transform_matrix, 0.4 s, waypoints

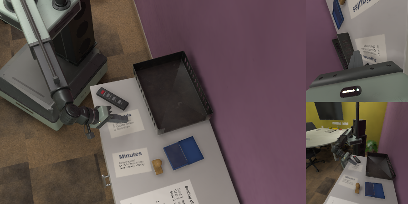R 289 759 51, -60 58 -56, 40 -38 -83, 0. Camera 885 1169 1579, -42 -20 -88, -53 85 6
matrix: 0.694 0.402 -0.597 0.289 0.720 -0.384 0.578 0.759 0.003 -0.831 -0.556 0.051; gripper: 0.000

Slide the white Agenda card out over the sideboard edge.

matrix: 0.694 0.402 -0.597 0.289 0.720 -0.385 0.578 0.759 0.003 -0.831 -0.557 0.046
